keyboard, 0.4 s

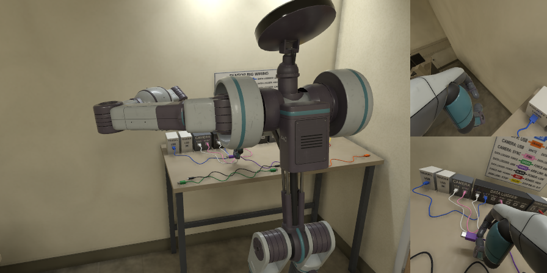R 153 760 1647, -27 96 -1, -2 1 100, 0, tips 24 46 133, 28 66 136, 9 54 85. L -261 599 1659, 1 97 26, 100 1 -5, 4, tips 24 -41 133, 27 -76 136, 8 -54 93. Base. Camera 817, -1 36 93, 100 2 0

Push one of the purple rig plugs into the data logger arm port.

R> d29 r19 w44 e16 thumb 0 2 -1 index 0 -1 0 middle 0 1 -1
